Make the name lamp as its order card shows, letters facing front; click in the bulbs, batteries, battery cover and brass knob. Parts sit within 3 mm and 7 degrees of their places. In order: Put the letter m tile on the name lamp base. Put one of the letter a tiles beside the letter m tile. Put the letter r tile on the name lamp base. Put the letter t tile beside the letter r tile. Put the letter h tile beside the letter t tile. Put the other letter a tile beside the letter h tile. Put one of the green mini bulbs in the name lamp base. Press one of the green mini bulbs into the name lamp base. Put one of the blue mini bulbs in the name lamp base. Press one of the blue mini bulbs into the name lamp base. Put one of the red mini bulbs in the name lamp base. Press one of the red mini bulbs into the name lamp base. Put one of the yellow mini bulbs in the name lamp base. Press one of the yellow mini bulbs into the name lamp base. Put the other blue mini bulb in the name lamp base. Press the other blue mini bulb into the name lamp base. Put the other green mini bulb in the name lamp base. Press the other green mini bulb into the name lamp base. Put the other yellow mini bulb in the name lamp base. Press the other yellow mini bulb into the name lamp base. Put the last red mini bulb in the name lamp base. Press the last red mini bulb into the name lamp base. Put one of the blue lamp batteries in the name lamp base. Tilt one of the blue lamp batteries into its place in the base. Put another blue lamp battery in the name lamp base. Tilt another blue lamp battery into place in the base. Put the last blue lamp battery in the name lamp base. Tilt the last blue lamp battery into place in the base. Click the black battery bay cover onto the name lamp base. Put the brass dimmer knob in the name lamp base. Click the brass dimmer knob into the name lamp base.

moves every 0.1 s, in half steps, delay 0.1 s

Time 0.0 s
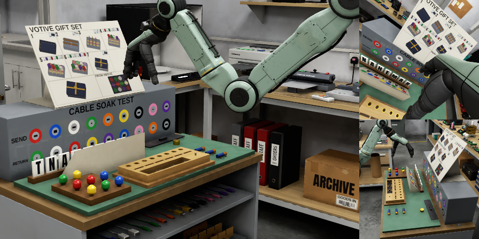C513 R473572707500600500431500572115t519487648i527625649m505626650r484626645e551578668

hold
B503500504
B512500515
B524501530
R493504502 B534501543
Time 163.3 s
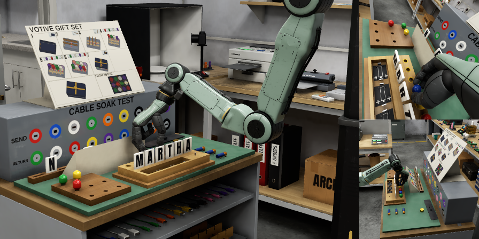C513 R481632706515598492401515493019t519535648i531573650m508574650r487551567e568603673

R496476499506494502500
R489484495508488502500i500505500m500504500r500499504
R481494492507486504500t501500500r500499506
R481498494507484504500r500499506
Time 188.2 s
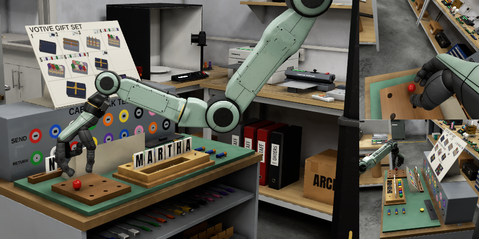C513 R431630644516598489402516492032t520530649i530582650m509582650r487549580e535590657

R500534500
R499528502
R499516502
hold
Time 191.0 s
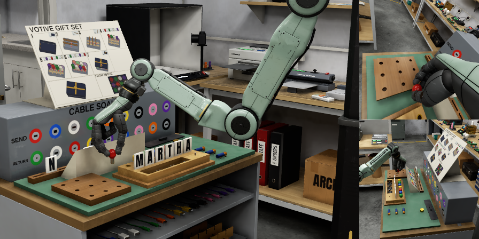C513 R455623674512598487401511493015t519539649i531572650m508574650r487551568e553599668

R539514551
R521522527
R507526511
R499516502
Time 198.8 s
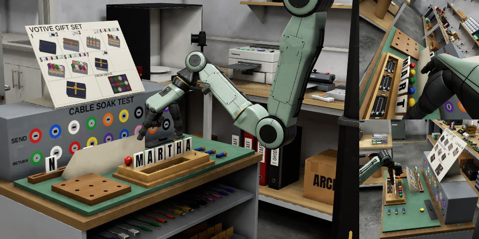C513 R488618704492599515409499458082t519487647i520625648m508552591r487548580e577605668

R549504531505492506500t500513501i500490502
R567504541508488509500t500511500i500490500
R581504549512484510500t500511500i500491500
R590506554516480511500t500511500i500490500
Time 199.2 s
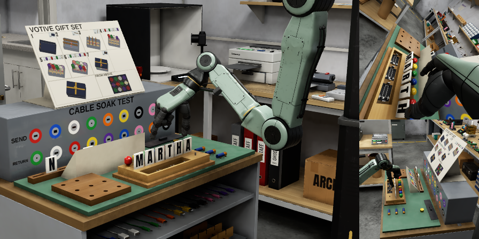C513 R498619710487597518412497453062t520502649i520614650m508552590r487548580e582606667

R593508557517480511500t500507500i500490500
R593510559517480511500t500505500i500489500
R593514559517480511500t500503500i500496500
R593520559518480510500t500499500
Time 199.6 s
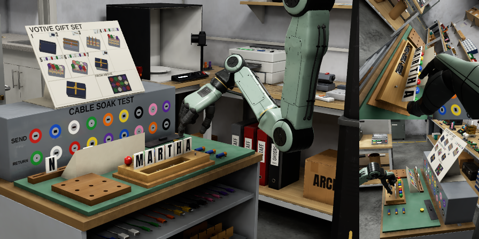C513 R517620723473593526420494440045t520512649i519601650m508552590r487548580e589607663

R588528556519482508500t500508500i500492500m500500498r500500498
R579540549519484508500t500501500i500499500m500501500r500501500
R562550537515486505500t500506500i500495500m501500500r500501500
R540554527511490503500t500498500i500503500m500500501r500500501
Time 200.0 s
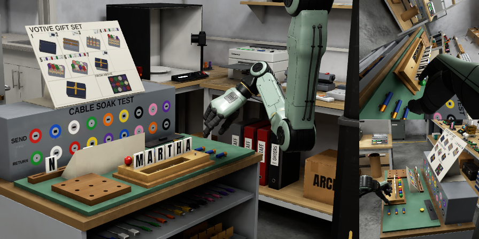C513 R536626735461585534430497428038t520517649i519595650m508552589r487548579e591607663

R525552516506494500500
R511546505i500502500
R502532501
R500512500
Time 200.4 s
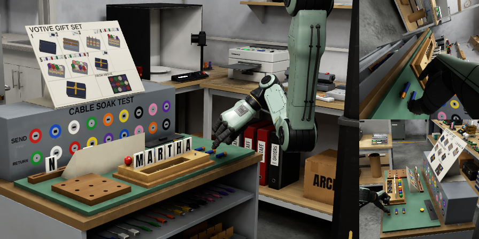C513 R542637739457583536434499424040t520515649i519597650m508552590r487549580e592607662

hold
hold
R500500500
R500508500
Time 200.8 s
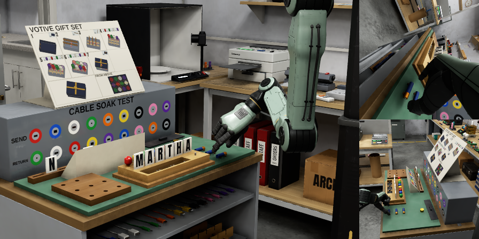C513 R542639739458583536434500425041t519515649i519597650m508552590r487549580e592607661

R499522502502502501500
R501528502
R502526501
R502518501
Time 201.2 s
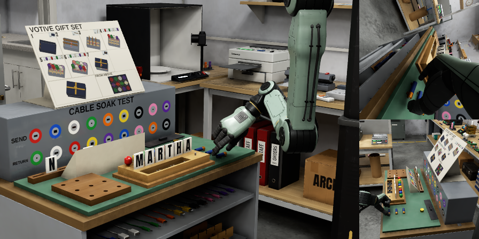C513 R542642740458583537434500425041t519515649i519597650m508552590r487549580e592607660

R500508500
hold
hold
Rt500504500i500497500
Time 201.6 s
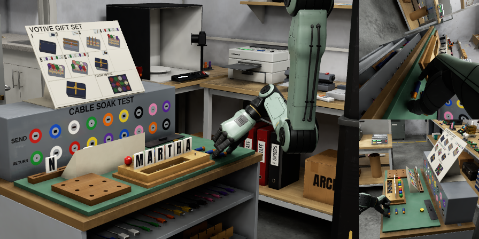C513 R543645740458583538434500425041t519515649i519597650m508552590r487549580e592607660

Rt500505500i500495500
Rt500505500i500495500
Rt500504500i500495500
Rt500504500i500495500
Rt501504500i500495500
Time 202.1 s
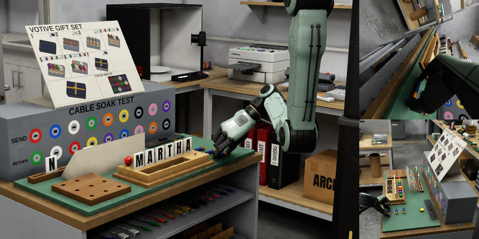C513 R543645740458583538434500425033t519520649i520592650m508552590r487549580e592607660

Rt501504500i500494500
Rt500504500i500494500
Rt500502499i500497499
Rt501506499i501494499m500500498r500500498
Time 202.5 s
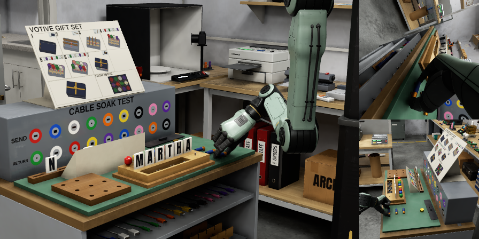C513 R543645740458583537434500425028t519522649i519588650m508552590r487549580e592607660

Rt501511498i501490498m500500496r500500496
Rt501512498i501489498
R500490500t501512498i501488498m500500496r500500496
R499472498m500500496r500500497
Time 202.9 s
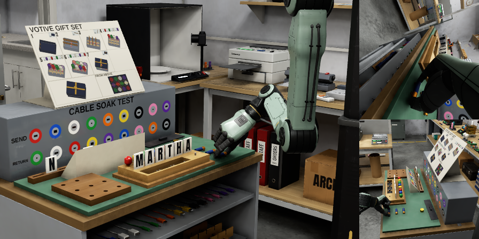C513 R543645740458583537434500425027t519524648i520587650m508552586r487549576e592607660

R489462486m500500496r500500497
R473460471498500501500m500500496r500501497
R456462451495500503500
R442468437494500505500m500500496r500501497
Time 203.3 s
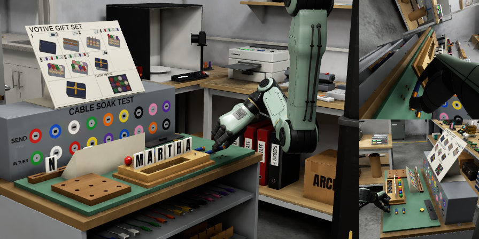C513 R540637737458583537433500425027t519524648i519587650m508552581r487549572e592607659

R434476428496500505500
R429482422496500505500m500501497r500501497
R430486420494500507500
R430488420493500508500
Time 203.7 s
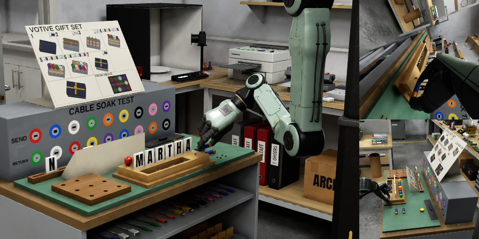C513 R525632721456583535433496426027t519524648i519587650m508553577r487550569e595607650

R429490422493500508500i502488498m500501499r500501499
R427492422494500507500
R428496420494498507500
R428496420494498507500
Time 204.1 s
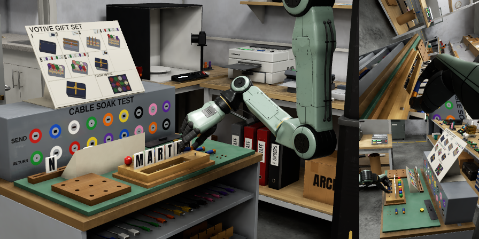C513 R510629704454583531433490427028t519524648i520587650m508554576r487551567e601606644

R430500420494500507500
R429502422493500508500
R434508428494500507500
R442516437496498505500
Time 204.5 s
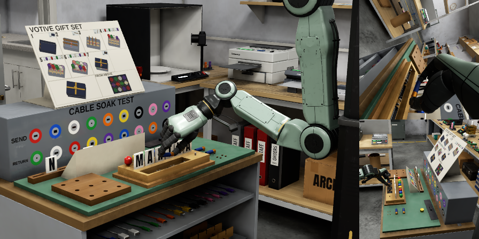C513 R494629686451582528433485427028t519524648i520587650m508554575r487552567e606606646

R457522454496498505500
R478528475
R492524491499500502500
R499512498
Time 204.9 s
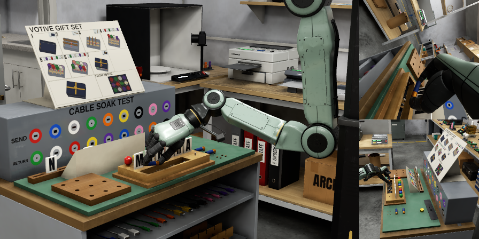C513 R484633676449582526434482427028t519524648i520587650m508554575r487552567e607606649

R500504500
hold
hold
hold
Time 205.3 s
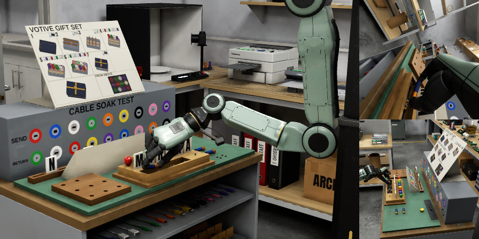C513 R484635675448582526434481427028t519524648i520587650m508554575r487552567e607606649

R498504501500498500500
R498508501
R498508501
R500506500
R500506500
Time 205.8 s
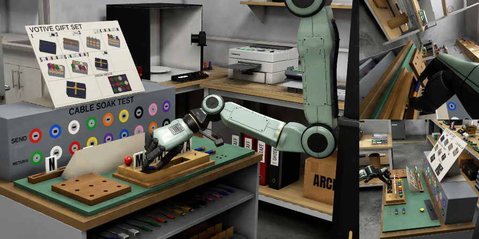C513 R483636676448582526434481427028t519524648i520587650m508554575r487552567e606606650

R501506498
hold
hold
hold
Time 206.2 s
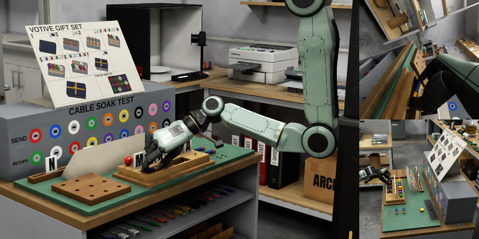C513 R483637676448582526434481427028t519524648i520587650m508554575r487552567e607606649

R500498500t500506499i501494499
R500494500t500501500i500499500
R499490502506498495500t500499500i500501500
R498488501514496489500
R496488501516496488500t500499500i500501500
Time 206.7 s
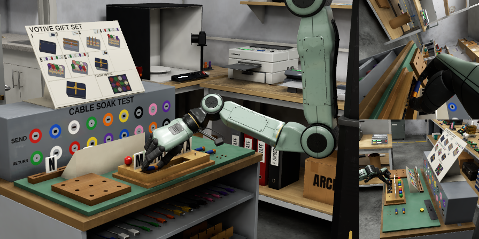C513 R484636676450582528435485426030t519522648i520589650m508554575r487552567e606606650

R496490499514496488500t500499500i500501500
R498496499509498492500t500495500i500505500
Rt500496500i500504500
Rt500498500i500503500m500499506r500498505
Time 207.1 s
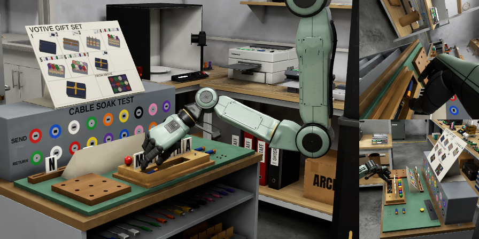C513 R483634676455583534436496423035t519519648i520592650m508554575r487552567e603607652

Rm500499507r500497507
Rt501503500i500498500m500499513r500498511
Rt501506500i500494500r500499508
Rt500509500i500491500
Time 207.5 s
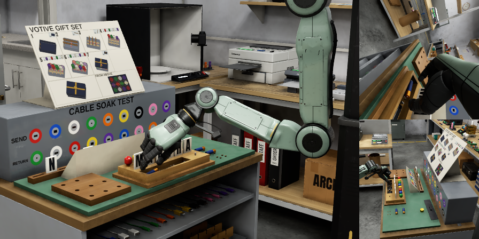C513 R483634676455583534436496423033t520520648i520592650m508553587r487548577e603607652

Rt500511500i501490500
Rt500510500i501489500
Rt500509500i501489500
Rt500509500i500495500
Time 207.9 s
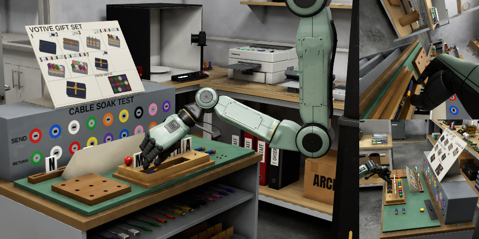C513 R483634676455583534436496423015t520532649i521580650m508553590r487548580e603607652

Rt500503500i500495500
Rt500503500
Ri501496499
Rt500506498i501493498m500500497r500500498
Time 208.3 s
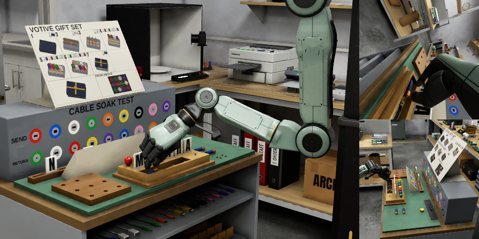C513 R483634676455583534436496423006t520538649i521573650m508553590r487548580e603607652

R500508500t500501500i500501500m500499500r500500501
R500518500m500500501r500500501
R500522500r500500501
R499522502
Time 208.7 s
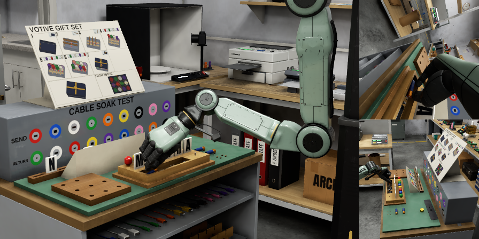C513 R483637676455583534436496423003t518540648i521573650m508553590r487548580e603607652

R499520502
R500522500
R500520500
Rt503499501
